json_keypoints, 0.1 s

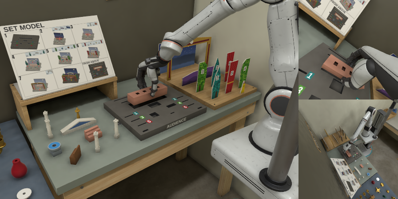R 604 212 889, 2 0 -100, 99 11 2, 49, tips 21 31 176, 34 101 178, 9 101 178, -14 60 80, -31 60 72. Base. Camera -344 761 1436, 76 -44 -48, -50 -86 1
{"arm": {"points": [601.7, 211.9, 1009.2, 569.6, 208.7, 888.6, 637.7, 215.9, 889.8], "thumb": [21.4, 30.9, 176.4], "index": [33.6, 100.6, 178.1], "middle": [8.8, 101.0, 177.7], "ring": [-14.1, 60.0, 79.6], "little": [-31.2, 59.5, 72.2]}, "base": [0.0, 0.0, 0.000]}

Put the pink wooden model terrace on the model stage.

{"arm": {"points": [602.0, 211.8, 1000.5, 576.0, 209.5, 880.3, 629.3, 215.3, 880.6], "thumb": [22.4, 49.5, 172.5], "index": [32.4, 89.8, 176.0], "middle": [8.6, 92.3, 175.3], "ring": [-14.3, 60.3, 79.4], "little": [-30.7, 59.5, 72.0]}, "base": [0.1, -0.1, 0.000]}
